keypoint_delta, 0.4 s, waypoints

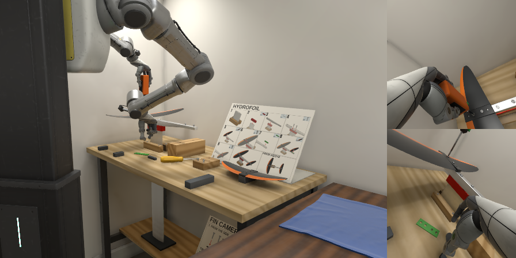R -230 307 1465, 0 100 2, 42 -2 91, 17, tips 16 27 122, 17 74 124, 7 47 80, -11 43 71. L -275 44 1691, -1 100 -1, -61 -1 -79, 36, tips 14 -25 134, 25 -76 135, 6 -77 135, -12 -67 130. Base. Camera 391, 0 17 99, 100 0 0

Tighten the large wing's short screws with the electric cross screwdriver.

R500500501502501503498501495t500500500i500499500m500500500r500500500 L499510500509499510491499486t502464488i498522493m499514496r500499501 B500500500
